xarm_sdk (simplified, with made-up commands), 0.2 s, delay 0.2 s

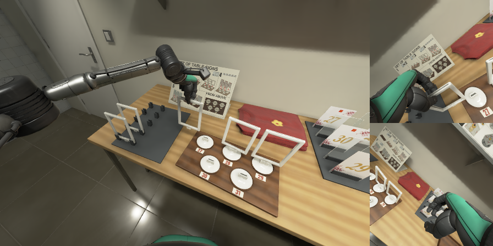R 239 -471 454, 1 0 -100, 98 -21 1, 22, tips 15 28 124, 24 65 125, 6 65 125, -10 40 66, -21 39 59. L 575 22 255, 6 -2 -100, -92 38 -6, 4, tips 15 -36 124, 23 -55 126, 6 -55 125, -10 -43 56, -22 -42 51. Base. Head 4 41. Camera 98 6 565, 73 6 -68, 8 -100 0
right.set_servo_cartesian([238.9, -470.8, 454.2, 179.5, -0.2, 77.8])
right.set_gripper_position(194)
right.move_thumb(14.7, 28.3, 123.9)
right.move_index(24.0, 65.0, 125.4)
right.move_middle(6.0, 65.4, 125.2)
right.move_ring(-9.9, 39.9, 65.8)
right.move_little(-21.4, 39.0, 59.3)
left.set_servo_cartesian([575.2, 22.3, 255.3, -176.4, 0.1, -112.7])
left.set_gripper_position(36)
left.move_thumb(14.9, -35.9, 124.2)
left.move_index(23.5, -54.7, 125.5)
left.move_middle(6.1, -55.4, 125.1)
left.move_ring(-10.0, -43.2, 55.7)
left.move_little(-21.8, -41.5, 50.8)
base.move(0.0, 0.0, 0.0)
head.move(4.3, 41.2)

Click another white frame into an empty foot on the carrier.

right.set_servo_cartesian([238.9, -471.2, 454.3, 179.5, -0.2, 77.8])
right.set_gripper_position(196)
right.move_thumb(14.7, 28.1, 124.0)
right.move_index(24.2, 65.0, 125.6)
right.move_middle(6.0, 65.6, 125.2)
right.move_little(-20.8, 38.9, 58.8)
left.set_servo_cartesian([547.9, -58.3, 257.1, -176.4, 0.1, -114.1])
left.set_gripper_position(0)
left.move_thumb(17.0, -53.1, 118.5)
left.move_index(21.7, -45.3, 122.1)
left.move_middle(5.5, -47.6, 121.2)
left.move_ring(-10.3, -42.7, 55.9)
left.move_little(-21.4, -41.5, 50.8)
base.move(-0.1, -0.1, 0.0)
